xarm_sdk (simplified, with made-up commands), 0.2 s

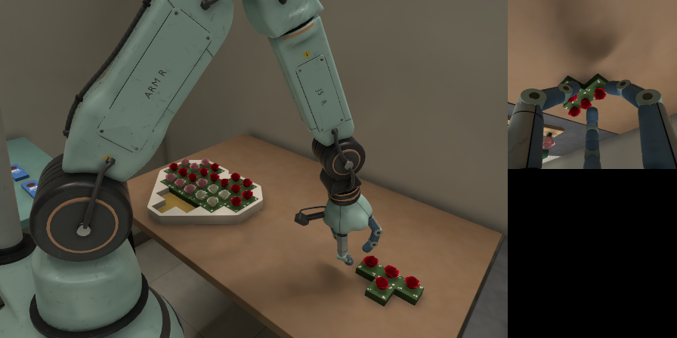R 409 -217 909, 26 -15 -95, 95 24 22, 39, tips 0 -27 147, 24 14 147, -24 14 147. Base. Camera -179 -437 1421, 67 57 -48, 66 -75 3
arm.set_servo_cartesian([409.3, -217.1, 909.0, 167.0, 11.7, 101.4])
arm.set_gripper_position(236)
arm.move_thumb(0.0, -27.5, 146.6)
arm.move_index(24.1, 14.1, 147.0)
arm.move_middle(-24.2, 13.7, 146.7)
base.move(0.0, 0.0, 0.0)

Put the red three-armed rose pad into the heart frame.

arm.set_servo_cartesian([413.5, -265.8, 905.7, 164.9, 10.7, 91.8])
arm.move_thumb(0.0, -27.6, 146.1)
arm.move_index(24.3, 14.1, 147.0)
arm.move_middle(-24.1, 13.6, 146.8)
base.move(-0.1, 0.0, 0.0)
